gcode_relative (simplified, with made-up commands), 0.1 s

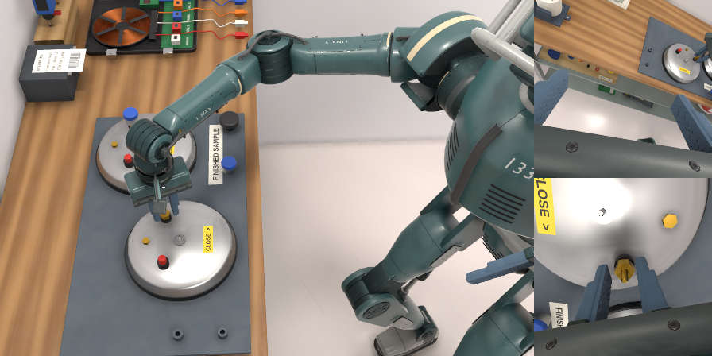R 577 -301 73, -1 0 -100, 100 -3 -1, 27. L 346 261 434, 66 -34 -67, -32 -93 17, 110. Base. Camera 710 434 1123, -26 -55 -80, -90 43 0

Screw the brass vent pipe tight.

T1 G91 G1 X-0.1 Y0.3 Z-0.1 A0.2 B-0.2 C6.3 S27.0
